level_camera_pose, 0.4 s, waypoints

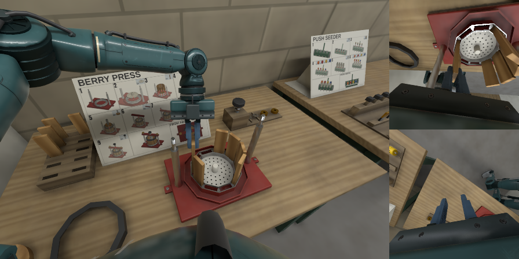R 526 207 302, 0 100 0, -39 0 -92, 33. L -4 338 305, 1 89 -46, 100 0 3, 9. Base. Head 5 43. Camera 491, 0 68 73, 100 0 0
R631552326500600500461500408033 L499585326501589454600500503009 B500500500 E500500

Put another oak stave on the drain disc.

R631552326500600500462500408033 L499586327502588453600499503000 B501500500
